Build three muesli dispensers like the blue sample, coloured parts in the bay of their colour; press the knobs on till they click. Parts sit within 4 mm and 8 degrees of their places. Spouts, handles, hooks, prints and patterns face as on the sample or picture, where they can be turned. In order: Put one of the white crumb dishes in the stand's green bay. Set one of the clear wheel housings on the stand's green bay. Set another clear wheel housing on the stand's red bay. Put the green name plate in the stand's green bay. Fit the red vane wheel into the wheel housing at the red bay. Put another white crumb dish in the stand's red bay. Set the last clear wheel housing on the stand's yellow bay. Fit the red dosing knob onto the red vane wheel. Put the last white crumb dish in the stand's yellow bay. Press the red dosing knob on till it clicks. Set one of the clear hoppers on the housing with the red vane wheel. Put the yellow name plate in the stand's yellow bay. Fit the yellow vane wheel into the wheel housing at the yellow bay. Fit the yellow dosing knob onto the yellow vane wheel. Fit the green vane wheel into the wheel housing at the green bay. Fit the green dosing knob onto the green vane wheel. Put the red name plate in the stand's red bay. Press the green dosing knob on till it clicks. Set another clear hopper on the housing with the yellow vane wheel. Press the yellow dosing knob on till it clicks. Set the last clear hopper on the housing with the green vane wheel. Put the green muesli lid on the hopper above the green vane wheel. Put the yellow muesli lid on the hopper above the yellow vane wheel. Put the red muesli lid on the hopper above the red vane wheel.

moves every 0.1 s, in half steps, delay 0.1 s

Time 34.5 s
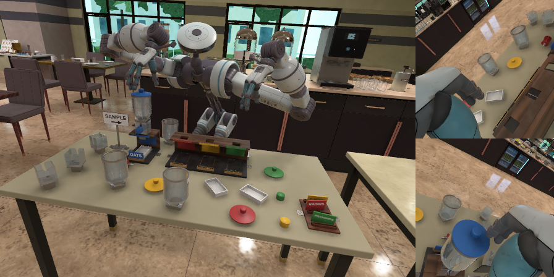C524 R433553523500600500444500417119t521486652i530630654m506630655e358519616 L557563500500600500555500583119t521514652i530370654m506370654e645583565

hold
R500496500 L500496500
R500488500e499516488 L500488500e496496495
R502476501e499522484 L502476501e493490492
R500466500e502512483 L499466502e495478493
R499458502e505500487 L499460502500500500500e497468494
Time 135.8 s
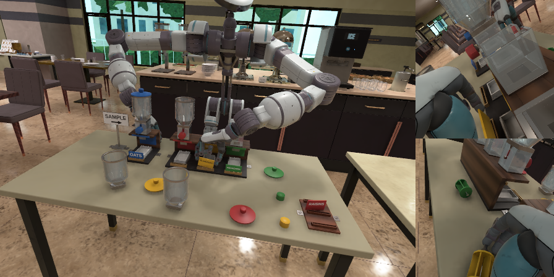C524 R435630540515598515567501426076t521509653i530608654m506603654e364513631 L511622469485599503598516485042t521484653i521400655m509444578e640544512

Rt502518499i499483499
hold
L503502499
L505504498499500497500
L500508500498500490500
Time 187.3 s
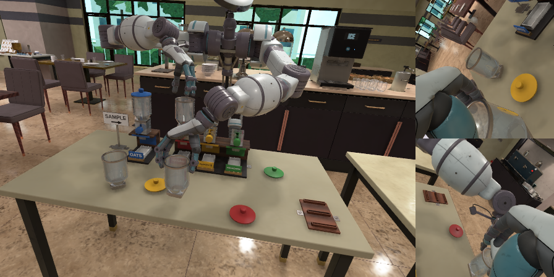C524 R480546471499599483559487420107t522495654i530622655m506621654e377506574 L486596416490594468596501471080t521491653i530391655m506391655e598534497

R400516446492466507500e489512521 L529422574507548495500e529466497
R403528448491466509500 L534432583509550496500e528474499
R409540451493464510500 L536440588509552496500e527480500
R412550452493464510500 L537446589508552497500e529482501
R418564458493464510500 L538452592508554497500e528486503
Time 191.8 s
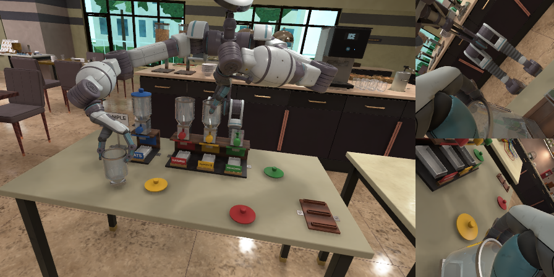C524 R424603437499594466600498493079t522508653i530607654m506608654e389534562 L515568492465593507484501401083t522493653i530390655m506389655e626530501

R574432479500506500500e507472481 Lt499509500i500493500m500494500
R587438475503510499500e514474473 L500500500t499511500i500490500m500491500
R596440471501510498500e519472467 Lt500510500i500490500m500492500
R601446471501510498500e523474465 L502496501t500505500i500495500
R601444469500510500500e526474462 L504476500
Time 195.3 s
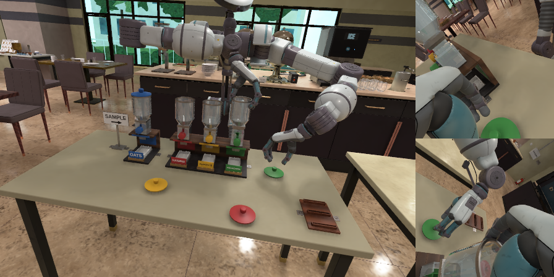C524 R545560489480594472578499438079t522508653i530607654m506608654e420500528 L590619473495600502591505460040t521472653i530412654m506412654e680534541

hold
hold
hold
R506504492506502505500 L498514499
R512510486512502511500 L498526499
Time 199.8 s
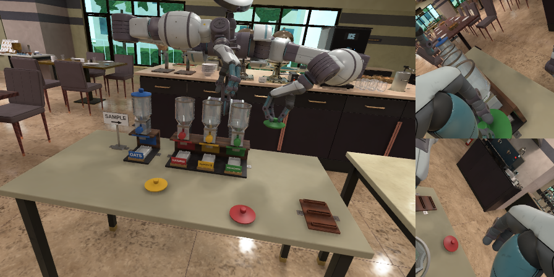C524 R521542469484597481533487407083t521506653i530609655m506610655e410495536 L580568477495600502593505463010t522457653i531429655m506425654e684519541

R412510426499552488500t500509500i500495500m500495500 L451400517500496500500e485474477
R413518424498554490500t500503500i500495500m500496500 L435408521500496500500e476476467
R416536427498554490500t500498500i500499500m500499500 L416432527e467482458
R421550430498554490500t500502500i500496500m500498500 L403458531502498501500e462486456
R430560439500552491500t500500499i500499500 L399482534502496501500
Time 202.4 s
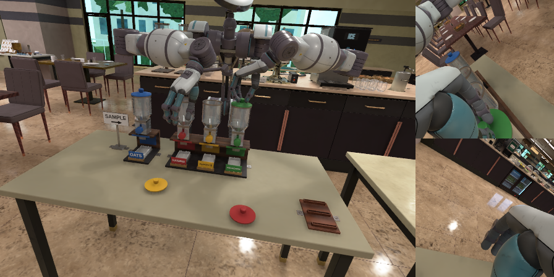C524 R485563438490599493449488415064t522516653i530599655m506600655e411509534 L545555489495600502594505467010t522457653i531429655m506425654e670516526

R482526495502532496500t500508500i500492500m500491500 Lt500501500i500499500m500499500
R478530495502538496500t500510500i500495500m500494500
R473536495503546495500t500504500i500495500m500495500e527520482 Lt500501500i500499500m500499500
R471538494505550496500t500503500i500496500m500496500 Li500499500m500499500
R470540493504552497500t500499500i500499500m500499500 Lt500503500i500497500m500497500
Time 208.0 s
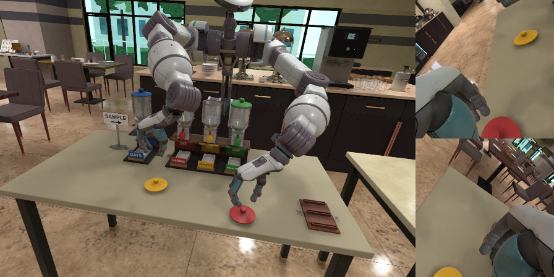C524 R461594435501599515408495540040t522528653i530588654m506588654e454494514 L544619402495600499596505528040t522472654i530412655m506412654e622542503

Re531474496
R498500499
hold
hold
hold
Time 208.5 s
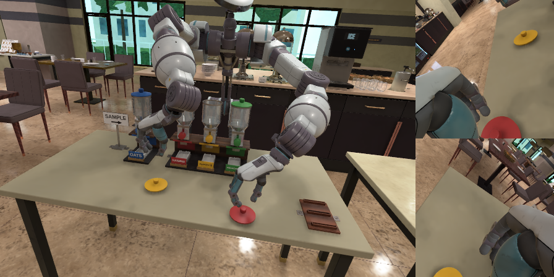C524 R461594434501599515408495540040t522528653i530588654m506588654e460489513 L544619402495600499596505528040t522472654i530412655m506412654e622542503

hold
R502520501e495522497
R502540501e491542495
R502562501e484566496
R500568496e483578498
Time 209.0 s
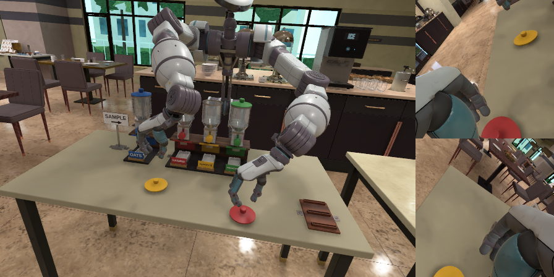C524 R461598435501599515408495540040t522528653i530588654m506588654e459493513 L544619402495600499596505528040t522472654i530412655m506412654e622542504

R501574498e487584500
R499570502499498502500e488580501
R501562503e491568504
R502552505e494556503
R501528503e496530503
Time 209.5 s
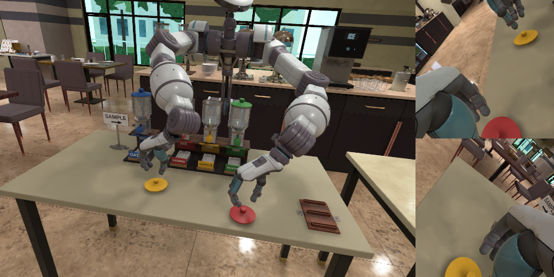C524 R461616434500599515408494539040t522528653i530588654m506588654e456513513 L544619402495600499596505528040t522472654i530412655m506412654e622542503

R500510500
hold
hold
hold
hold
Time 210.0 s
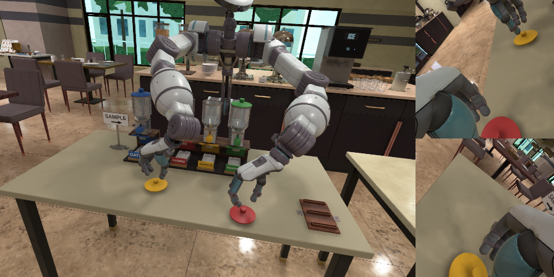C524 R461619435500599515408494539040t522528653i530588654m506588654e456517514 L544619402495600499596505528040t522472654i530412655m506412654e622542504

R500518500e499522502
R502534501501502498500t500501500i500499500m500498500e503542504
R501544503t500504500i500496500m500495500
R499534502
R499520502t500504500i500496500m500495500
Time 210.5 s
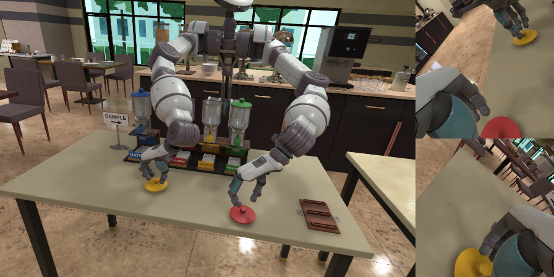C524 R461626435501599515408495540035t522530653i530586654m506585654e456523514 L544619402495600499596505528040t522472654i530412655m506412654e622542503

Rt500503500i500496500m500495500
R501500498t500503500i500496500m500495500
Rt500503500i500496500m500495500
Rt499503500i500496500m500495500
Rt499503500i500496500m500495500
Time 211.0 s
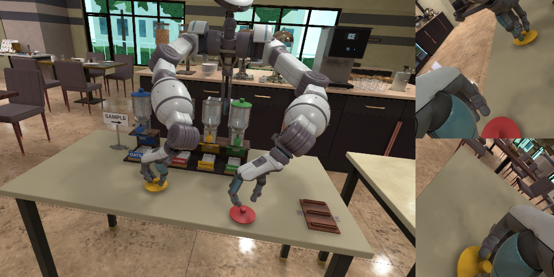C524 R461628435501599515408495540023t522535653i530580654m506577654e457525514 L544619402495600499596505528040t522472654i530412655m506412654e622542503

Rt500503500i500496500m500495500
Rt500504500i500496500m500495500
Rt500501500i500496500m500499500
Rt500499500i500496500
Rt500503500i500499500m500498499
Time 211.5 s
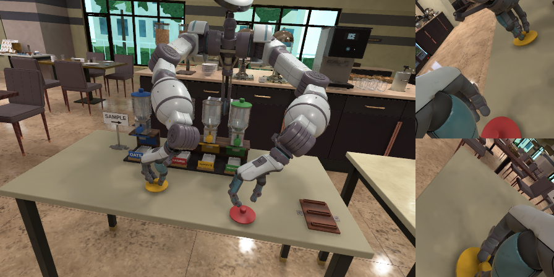C524 R461628435501599515408495540015t521537653i530573654m506573655e457525514 L544619402495600499596505528040t522472654i530412655m506412654e622542503

Rt501510498i500496498m500495498
R500496500t501514497i500494498m500494498
R500476500t501512497i500494498
R501450503500498500500t500512497i500494498m501493498
R505426507498488499500i499494498
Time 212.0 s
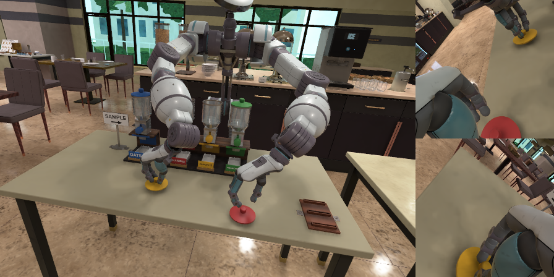C524 R461625435501599515408495540011t522540653i530571654m505572655e456524514 L544619402495600499596505528040t522472654i530412655m506412654e622542503

R511414514496474498500e439412509
R519400521497460496500t500513496i499494498e433392517
R524392528497452496500t501515495i500493497m500492496e431386525
R526390532496446495500t501517495i500491497e430392531
R527392530496444495500e436398537
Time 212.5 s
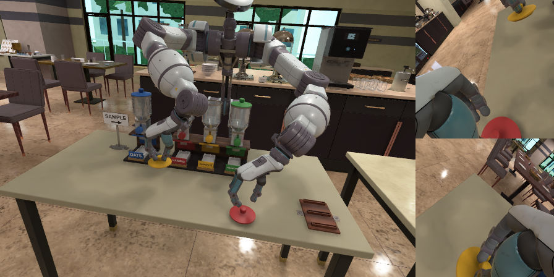C524 R465600440498599511401497510010t522540653i530571654m505571655e441501518 L544619402495600499596505528040t522472654i530412655m506412654e622542503

R527392530497444496500e442402542
R529394531497444496500i499492497e447406547
R532398534498442499500
R533402537498442499500
R537412542498444499500e454438550
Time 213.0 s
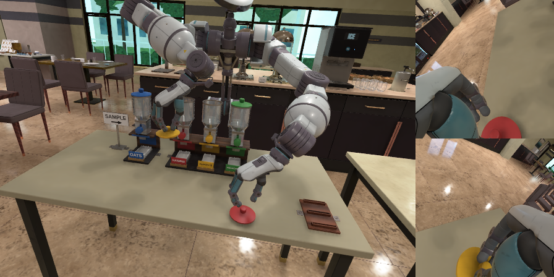C524 R473573448495600506409498459010t522540653i530570654m505571655e426476529 L544619402495600499596505528040t522472654i530412655m506412654e622542503

R541420546498444499500e457438552
R549430553498442499500e460446551
R554436557500442500500e464454549
R557448563499444502500e466466543
R562456568499444502500t500516495e470470541
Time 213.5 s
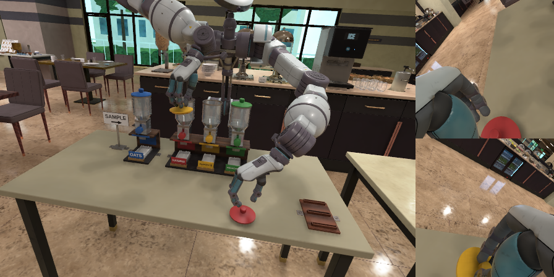C524 R485554461492600501441496419010t522540653i529570654m505571655e416461542 L544619402495600499596505528040t522472654i530412655m506412654e622542503

R570466574501442503500e475476535
R572470578501442503500e480480530
R575476581503444504500e488480523
R573480581503444504500e493484519
R570486574503448504500e495486513
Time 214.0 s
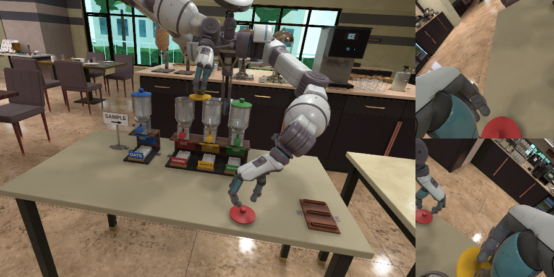C524 R503546481489599495489494401010t522540653i529570654m505571655e411454550 L544619402495600499596505528040t522472654i530412655m506412654e622542503

R561492565503454504500e498490508
R542512544503468504500t499517495i500493498e502502496
R526530524502482501500e502514488
R512528508503492499500
Rt498511497i500496498
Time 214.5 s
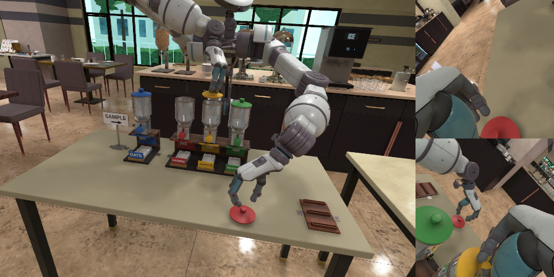C524 R515548493487599492520494402010t521541653i530570654m505572655e411452550 L544619402495600499596505528040t522472654i530412655m506412654e622542503

Ri500495498
R499500502i500496499
Rm501493497
hold
hold
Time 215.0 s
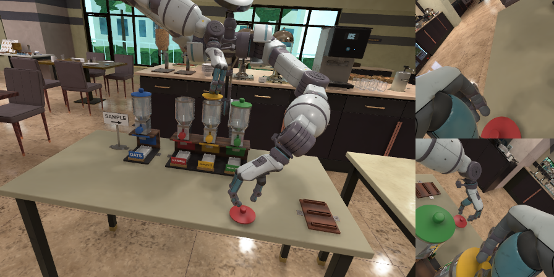C524 R515548493487599492520495402011t521540653i530570654m505572655e411453550 L544619402495600499596505528040t522472654i530412655m506412654e622542504

hold
R502500501
hold
hold
hold
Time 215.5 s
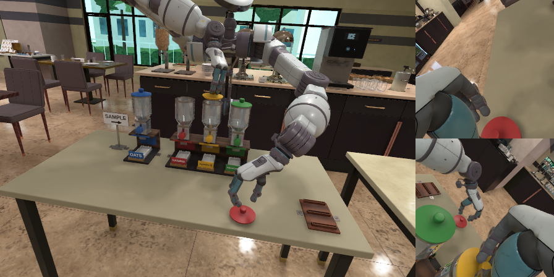C524 R515548493487599492520495402011t521540653i530570654m505572655e411453550 L544619402495600499596505528040t522472654i530412655m506412654e622542503

R499510497499500497500 L500514500
R500520496497500494500 L499526502
R499524497 L498538504
R498518499 L497536501t500497500i500502500m500502500
R500514500 L497532501499502502500t500494500i500506500m500505500
R502514501 L499526502m500505500
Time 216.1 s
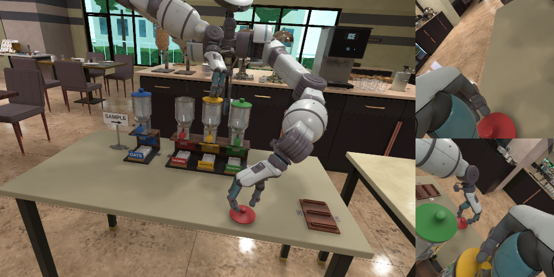C524 R515552493490599491520493402011t521540653i530570654m505572655e410457549 L543626403495600499596505528039t522471654i530412655m506412654e620545504

R502510501 L502514501500500500500t499495500i500506500m500505500
R500506500 Lt499495500i500506500m500505500
Re504496500 Lt500495500i500506500m500505500
Lt500495500i500506500m500505500
Rt500513496i499495498m501492497 Lt500495500i500506500m500505500
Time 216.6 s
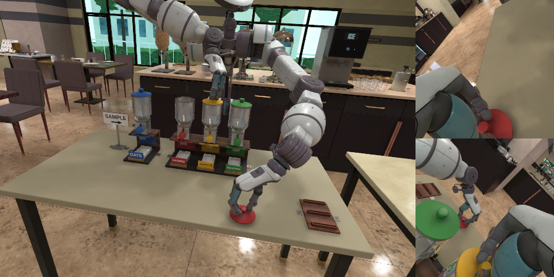C524 R515554493490599491520493402011t521540653i530570654m505572655e410458548 L543629403495600499596505528021t521463654i530422655m506420655e619547504

Rt500512496i499497498 Lt500495500i500506500m500505500
Lt500499500m500505500
Lt500493498i500504498m500502499
Ri500496499 L500502500t501486496i499507497m500503498
Rt499511497 Lt502480493i499510496m501504497
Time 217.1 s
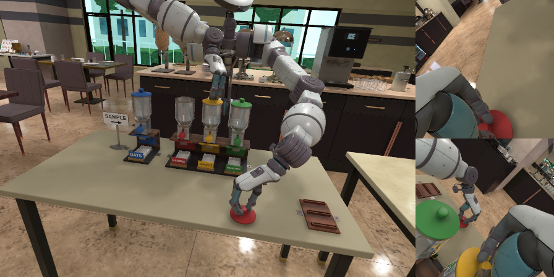C524 R515554493490599491520493402011t521540653i530571653m505572655e410458548 L543629403495600499596505528013t521460654i530428655m505426655e619547504

Lt502482494m501505497
Lt502482494i500511496m501507497
R500502500t499509497i500497499m501494497 L498496499t501488497i500508498m500506498
Rt500503499i500499500m500498499 L500476500
Rt500499500i500501500m500501500 L499452502
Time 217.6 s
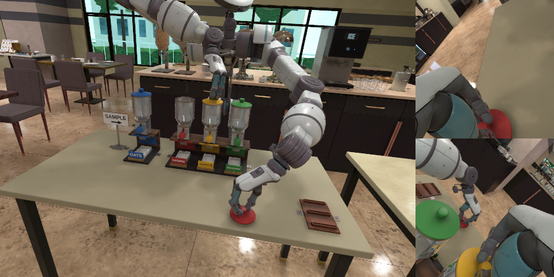C524 R515554493490599491520493402011t521540653i530570654m505572655e410458548 L543629403495600499596505528010t521457653i530429654m506424654e619547504

L495430509t501487496i499508497e537460499
Ri500502500m500501500 L490420520i499507497e543454500
R500500500t500499500m500501500 L482406531500498500500e551450502
R500500500t500497500i500504500m500503500 L476402537t502485495i500509497m501506498e550450503
Rt500493500i500509500m500509499 L474398543t502483494i500510496m501507497e547448504
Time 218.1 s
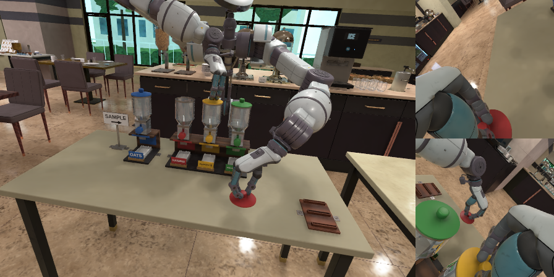C524 R515554493490599491520493402015t521538653i530572654m505574655e410458548 L541611406495600498596505528011t521458653i530429654m505425654e628538504

Rt500490500i500512500m501513499 L472398546502498501500t502482494i500511496e540448505
R500498500t500489500i500511501m501512500 L472396546e534448504
R500494500t500494500m501506500 L469398547e528448503
R499480502t500499500 L470404550e523452503
R492458503t500502500i500501500 L467402551502498501500e521452504
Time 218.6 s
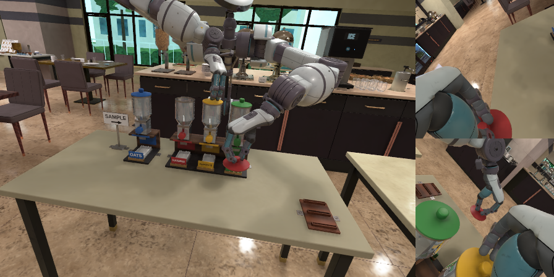C524 R515554493490599491520493402041t521526653i530586655m506588655e410458548 L534585418495600498595505530010t521457653i531430654m506425655e639524505

R469448507 L464404556e519452503
R444452512 L460414565e514456503
R418456514501500498500 L453424573500498500500
R405454514 L449428577
R397462517e408546599 L445446584503498499500
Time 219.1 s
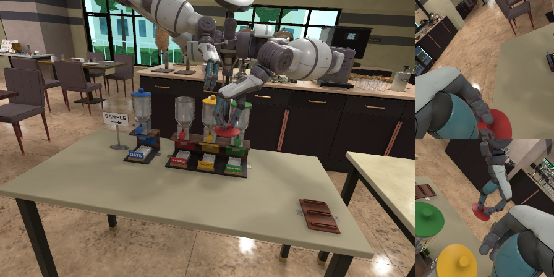C524 R505542495490599491520493402039t521528653i530587655m506588654e400454561 L524561433495600498595506531010t521457653i531430654m506425655e643512506

R397462517e414552602 L443456588503498499500
R398462515e424550603 L442468591
R400458516e433560600 L441474593500498500500
R399462517 L442480596
R395464516 L440480595e480476490
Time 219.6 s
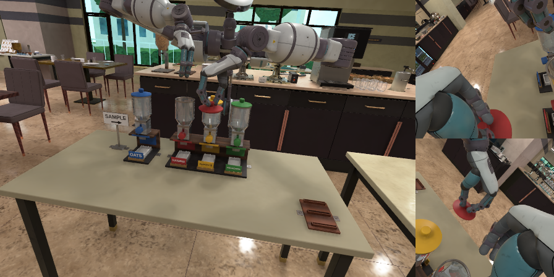C524 R479532499491599491520493402039t521528653i530587655m506588654e378467588 L509551456495600498594505533010t521457653i531430654m506425655e643505506

R398462515e459556593 L437482596502498501500e472474488
R401464514e466562584 L439484597e463476485
R408468513 L440484595e461480484
R418472511 L441488593e457482482
R435474509 L447488585500498500500
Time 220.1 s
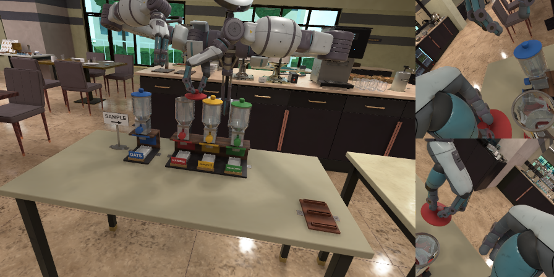C524 R453523503491599491520493402039t521528653i530587655m506588654e367482612 L493546481495600498594505535010t521457653i531430654m506425655e635499502

R449480507 L454496575
R470488505 L466514552
L480530530
L492526512t503483495i499509497m500508497
R502500496
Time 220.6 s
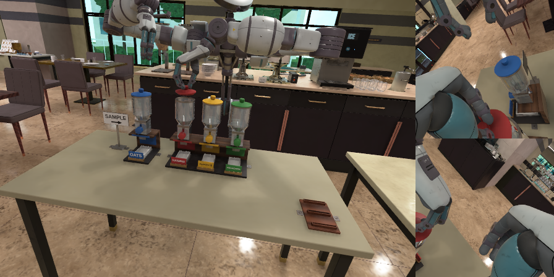C524 R441519505491599491520493402039t521528653i530587655m506588654e366487620 L483548498495600498593505536010t521457653i531430654m506425655e625498499

hold
Lt502488496i499506498m501506497
Lm501507497
hold
L502506501
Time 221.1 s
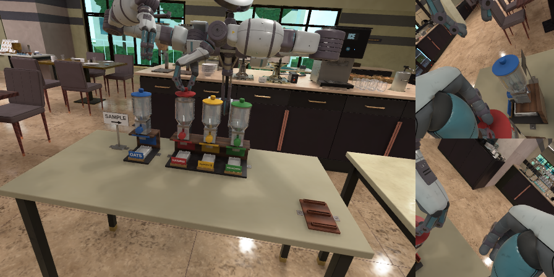C524 R441519505491599491520493402039t521528653i530587655m506588654e366487620 L483549498495600498593505536010t522457653i530430654m505425654e625499499

L501516503501500503500
L501522503
L499520502
L500514500
L500514500
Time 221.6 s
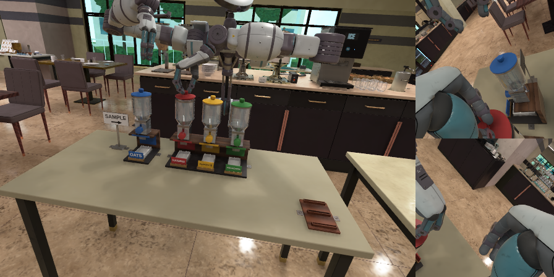C524 R441519505491599491520493402039t521528653i530587655m506588654e366487620 L483552499494600499593506536010t522457653i530430654m505425654e625502499

L500512500
L500508500e500498500
L500504500
hold
hold
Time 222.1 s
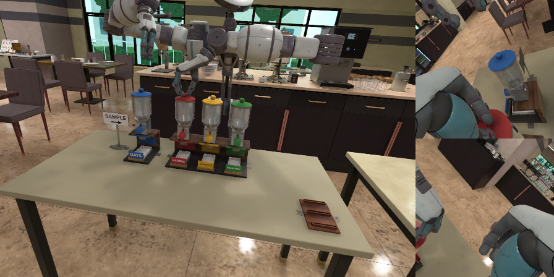C524 R441519505491599491520493402039t521528653i530587655m506588654e366487620 L483555499494600498593506536009t522457653i530430654m505425654e625502499

Lt500494499i499503499m501503499
Lt500501500i500501500m500501500
Li500499500m500499500
hold
Lt500500499i500498500m500499500
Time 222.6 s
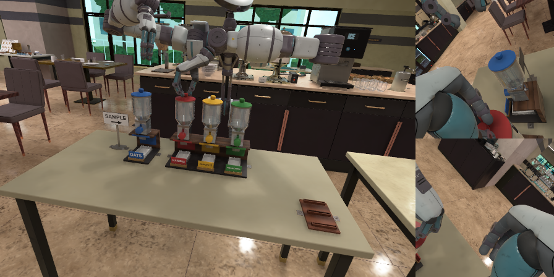C524 R441519505491599491520493402039t521528653i530587655m506588654e366487620 L483555499494600499593506536013t522459653i530429654m505423655e626502499

Lt500501500i500498500m500499500
Lt500505500i500494500m500495500
L500498500t500509500i500489500m500491499
Lt500511500i500487500m500490500
L500496500i500490500m501493500
L500482500
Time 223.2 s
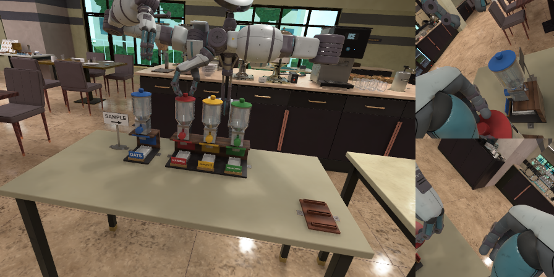C524 R441519505491599491520493402039t521528653i530587655m506588654e366487620 L483555499494600499593506536034t522469653i530416654m505413654e626502499

L500464500
L501448503
L503442508m500501500
L503440513t500501500e503456504
L503440515t500502500i499498500m500499500e500456504
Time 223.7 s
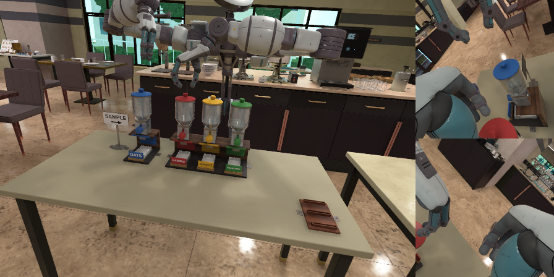C524 R441519505491599491520493402039t521528653i530587655m506588654e366487620 L483544500494600498593506536039t522471653i530412654m506412654e626498499

L502446514t500506500i499495500m500495500
L503456513t500509500i500492500m500492500
L501474507t500508500i500492500m500492500
hold
hold
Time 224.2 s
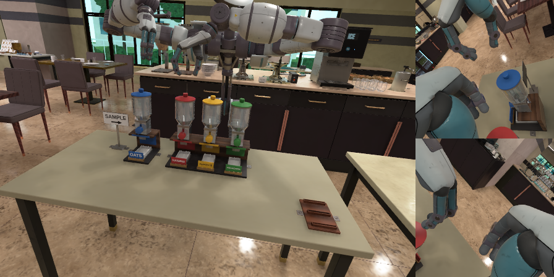C524 R441519505491599491520493402039t521528653i530587655m506588654e366487620 L483533503494600498593506536057t522480653i530404654m506403655e626490500

Lt500501500
hold
hold
hold
hold
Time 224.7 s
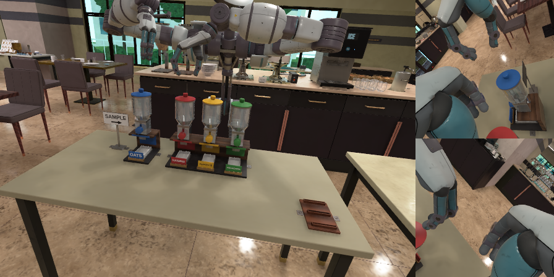C524 R441519505491599491520493402039t521528653i530587655m506588654e366487620 L483533503494600499593506536059t522482653i530403654m506402655e626490500

hold
hold
hold
hold
hold
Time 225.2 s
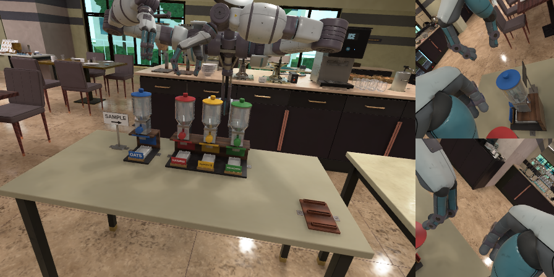C524 R441519505491599491520493402039t521528653i530587655m506588654e366487620 L483533503494600499593506536059t522482653i530403654m506402655e626490500

done
